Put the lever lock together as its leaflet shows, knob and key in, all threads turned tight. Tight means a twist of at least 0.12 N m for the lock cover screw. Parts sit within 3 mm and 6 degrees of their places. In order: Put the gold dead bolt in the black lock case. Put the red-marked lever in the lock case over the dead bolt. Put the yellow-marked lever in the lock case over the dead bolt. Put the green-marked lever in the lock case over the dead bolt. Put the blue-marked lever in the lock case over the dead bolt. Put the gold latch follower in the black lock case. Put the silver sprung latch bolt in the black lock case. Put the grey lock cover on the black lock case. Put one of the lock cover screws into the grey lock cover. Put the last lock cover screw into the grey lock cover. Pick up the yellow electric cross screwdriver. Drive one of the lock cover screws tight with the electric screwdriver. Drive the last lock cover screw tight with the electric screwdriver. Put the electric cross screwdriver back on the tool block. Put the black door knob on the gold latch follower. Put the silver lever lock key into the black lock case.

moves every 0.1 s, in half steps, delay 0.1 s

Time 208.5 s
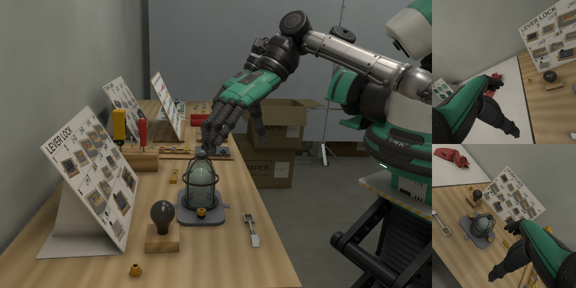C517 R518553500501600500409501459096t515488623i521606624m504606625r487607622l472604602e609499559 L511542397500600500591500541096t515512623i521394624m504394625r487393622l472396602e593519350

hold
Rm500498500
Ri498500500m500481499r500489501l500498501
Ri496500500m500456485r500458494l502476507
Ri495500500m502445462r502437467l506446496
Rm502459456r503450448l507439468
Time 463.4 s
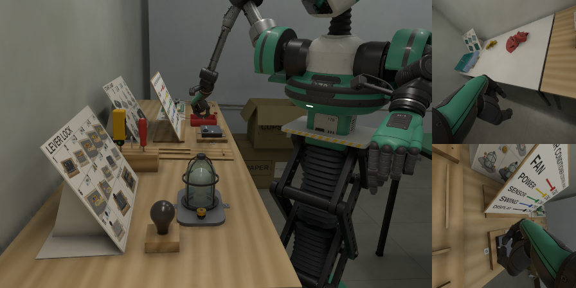C517 R491586622533593517427514567000t518535607i519554609m507545564r490543557l479541552e526459597 L577559391500600500562500579015t515474625i515432626m506457574r490460566l479461559e677522422

R535528606507496510500e513528534
R535528606507496510500e505530531
R532526604509496509500e506534533
R528526601510494510500e512540538
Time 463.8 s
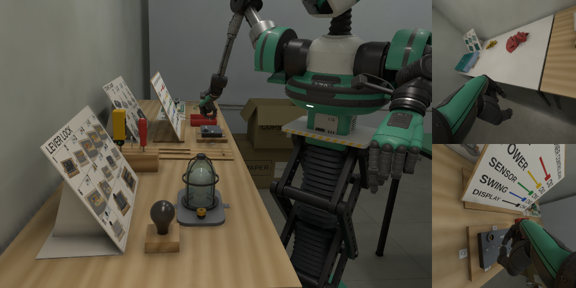C517 R497591643527594521425507565000t518535607i519554609m507545564r490543557l479541552e527464602 L578558392500600500562500579015t515474625i515432626m506457574r490460566l479461559e677522422

R530526600510494510500e530544544
R530524593509496509500e548548547
R527522583507496510500e556548542
R519526560e540544533
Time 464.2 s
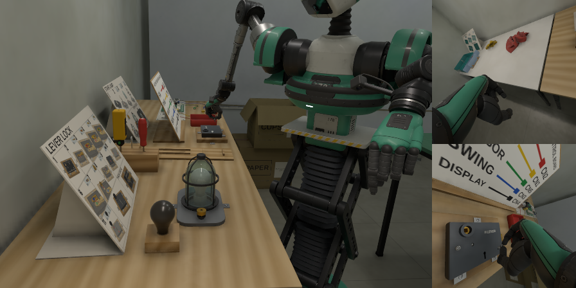C517 R503597663520594527422498563000t518535607i519554609m507545564r490543557l479541552e533473611 L577558392500600500562500579015t515474625i515432626m506457574r490460566l479461559e677522422

R509528536503498502500e521538522
R501518516
R499506504
hold
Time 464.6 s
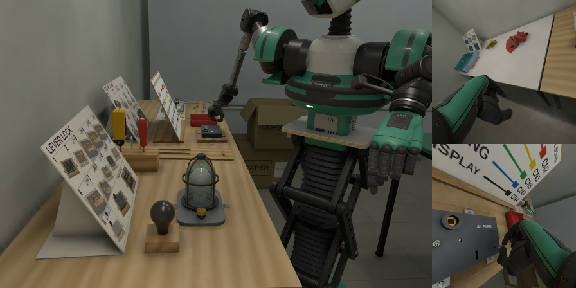C517 R505602670518594529421496562000t518535607i519554609m507545564r490543557l479541552e539481616 L577558392500600500562500579015t515474625i515432626m506457574r490460566l479461559e677522422

hold
R500504500490502507500
R500508500480504515500e555514512
R504510501476504517500e545514510
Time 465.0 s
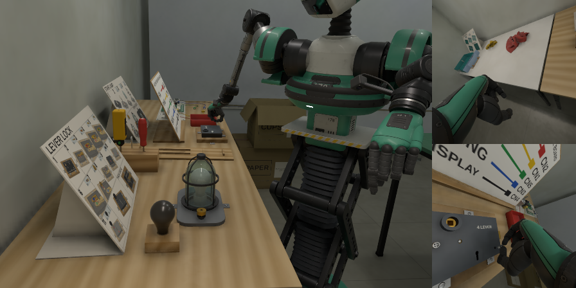C517 R504603670513597522423496563000t518535607i519554609m507545564r490543557l479541552e544483618 L577558391500600500562500579015t515474625i515432626m506457574r490460566l479461559e677522422

R506508499477502515500e521510505
R504506498483502510500e508506503
hold
hold
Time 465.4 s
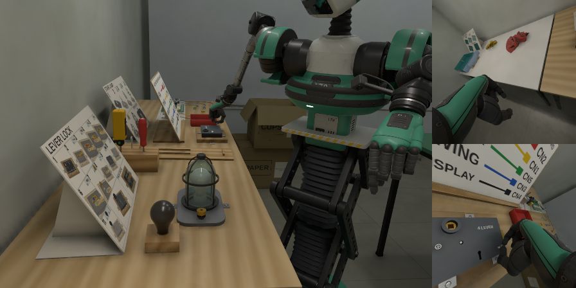C517 R505604670506599510424498565000t518535607i519554609m507545564r490543557l479541552e547484618 L577558392500600500562500579015t515474625i515432626m506457574r490460566l479461559e677522422

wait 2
R499500502
R499502504
R499504504
R499504504
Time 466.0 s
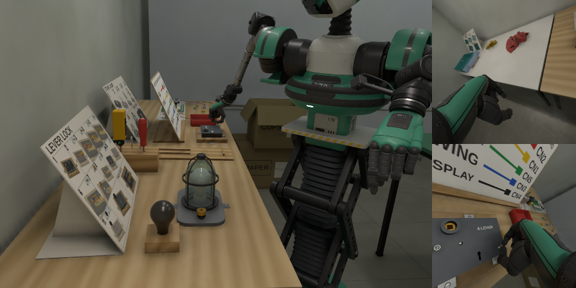C517 R505604670506599510424498565000t518535607i519554609m507545564r490543557l479541552e547484619 L577558392500600500562500579015t515474625i515432626m506457574r490460566l479461559e677522422

hold
R500504503
hold
R500504500
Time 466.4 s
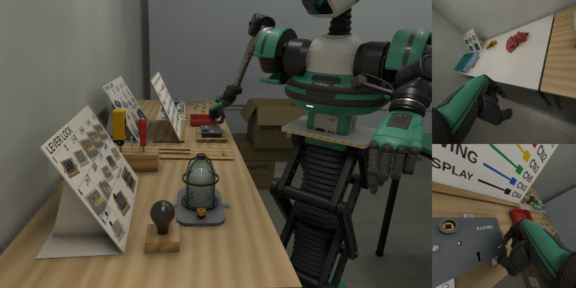C517 R505605671506599510424498565000t518535607i519554609m507545564r490543557l479541552e547486619 L577558392500600500562500579015t515474625i515432626m506457574r490460566l479461559e677522422

R498506499
R498506499
R500506500e508508503
R500506500e509508504
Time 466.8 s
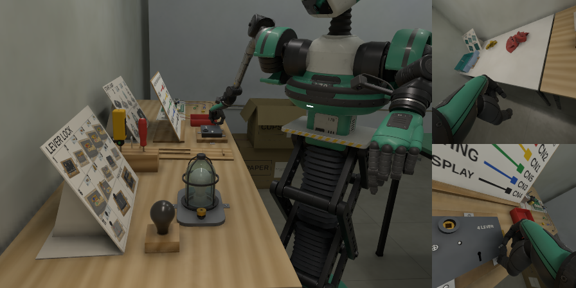C517 R505606671506599510424498565000t518535607i519554609m507545564r490543557l479541552e547486619 L577558392500600500562500579015t515474625i515432626m506457574r490460566l479461559e677522422

Rt500504498i501495497e504504501
R500498500i501496497
hold
hold
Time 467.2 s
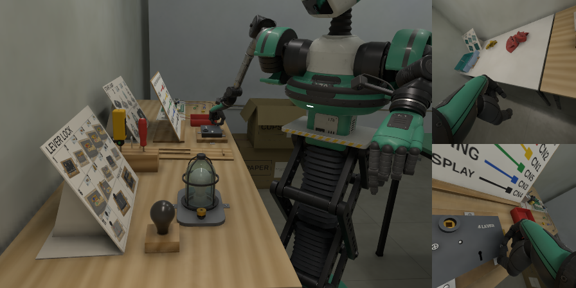C517 R505607671506599510424498565000t518535607i519553608m507545564r490543557l479541552e548487620 L578559392500600500562500579015t515474625i515432626m506457574r490460566l479461559e677522422

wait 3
R497498500t500503499i500498499
Rt500501500i500499500
Rt500499500i500501500
Rt500498499i500503500
Rt501497499i500504500
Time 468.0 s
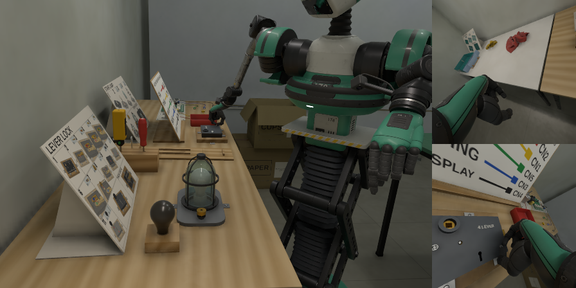C517 R505607671506599510424498565000t517534607i519553608m507545564r490543557l479541552e548487620 L577558392500600500562500579015t515474625i515432626m506457574r490460566l479461559e677522422

Rt501497500i500504500
Rt500496500i499508500m500499504r500498502l500499502
Rt500499500m500500506r500499504l500499504
Rt500501500m500500506l500499503
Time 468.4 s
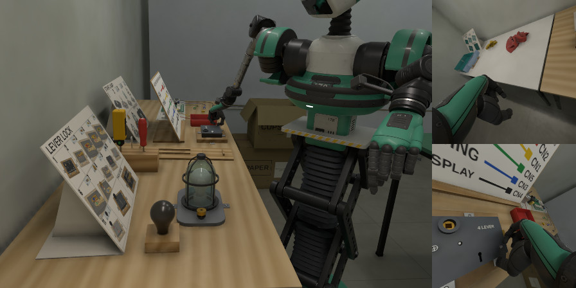C517 R504607671506599510424498565008t518530607i519560608m507544566r490541558l479540553e548487620 L577558392500600500562500579015t515474625i515432626m506457574r490460566l479461559e677522422

Rt500502500m500500506r500500502
R500490500r500500502l500500502
R501472498e490472490
R503458500m500500501r499500502e482460484
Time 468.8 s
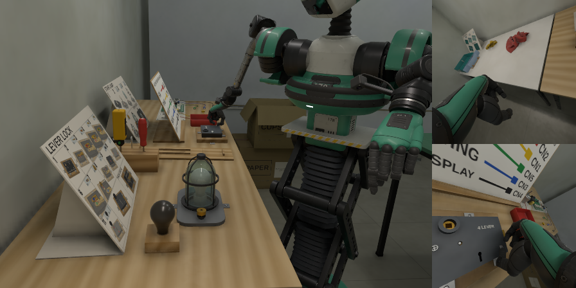C517 R504606671506599510424498565007t518531607i518563608m507544573r490541561l478540556e548487619 L577558392500600500562500579015t515474625i515432626m506457574r490460566l479461559e677522422

R500464500501500498500r499500502l500500502e486466485
R498482499r500500502
Rr500500502
hold
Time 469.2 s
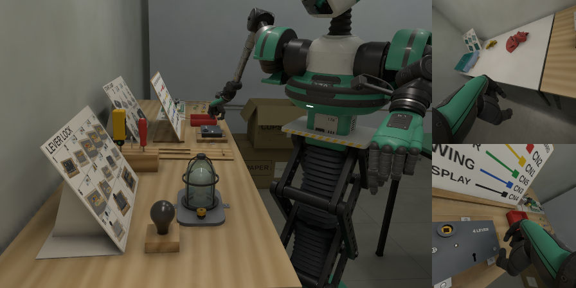C517 R504599671506599511424498565007t518531607i518563608m507544574r490541564l478540558e545480617 L577559391500600500562500579015t515474625i515432626m506457574r490460566l479461559e677522422

R499500502r500499501l501499501
Rr500499501
R495488487506498502500
R491472464520496507500e462462478
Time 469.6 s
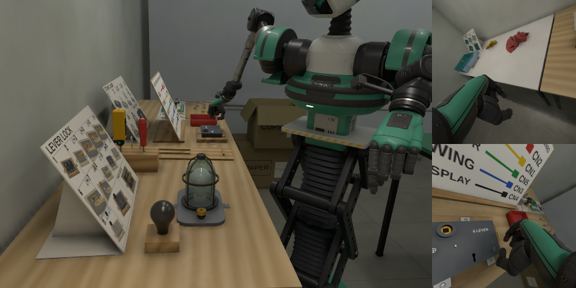C517 R504599671506599511424498565007t518531607i518563608m507544574r490540566l479539560e545480617 L577558392500600500562500579015t515474625i515432626m506457574r490460566l479461559e677522422

R490458446531494508500e447450467
R490452439536494508500e448454466
R488454435537494510500e458468470
R481460430536492511500e459482475
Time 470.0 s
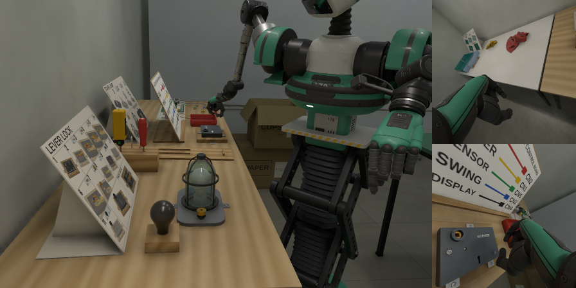C517 R502591662501595530422481560007t518531607i518563608m507544574r490540566l479539560e536471611 L577558391500600500562500579015t515474625i515432626m506457574r490460566l479461559e677522422

R474472423532492503500e447490474
R463486417523492485500e438490470
R454502410515494472500e437494467
R447514403513494468500
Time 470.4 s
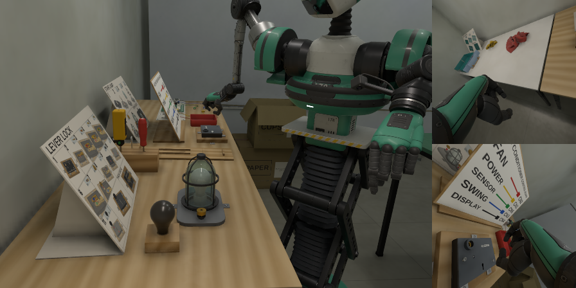C517 R497585647498586551419469550007t518531607i518563608m507544574r490540566l479539560e526468605 L578558392500600500562500579015t515474625i515432626m506457574r490460566l479461559e677522422

R443520398512494467500
R443520398511494464500
R443520398508494464500
R443520398510494465500
